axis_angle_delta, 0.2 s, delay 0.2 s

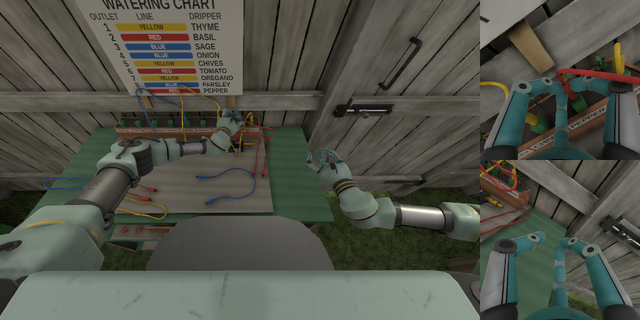R 479 -300 161, 97 10 -22, 10 -100 -1, 17, tips 0 -34 147, 8 4 147, -6 3 146. L 744 34 139, 97 -20 -16, -19 -98 3, 8, tips 0 25 131, 5 1 131, -5 1 131. Base. Head 0 53. Camera 99 -2 632, 60 0 -80, 0 -100 0

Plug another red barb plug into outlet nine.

right position: 0.0 0.0 0.0; gripper: 1.6; thumb: 0.0 0.0 -0.1; index: -0.1 0.0 0.0; middle: 0.1 0.0 -0.1
left position: -0.1 0.2 -1.3; rotation: 0.72 0.69 0.02 0.2; gripper: 2.0; thumb: 0.0 -1.3 -0.7; index: -2.4 0.9 -2.4; middle: 2.3 1.0 -2.4
base: 0.0 0.0 0.0
head: 0.1 0.0
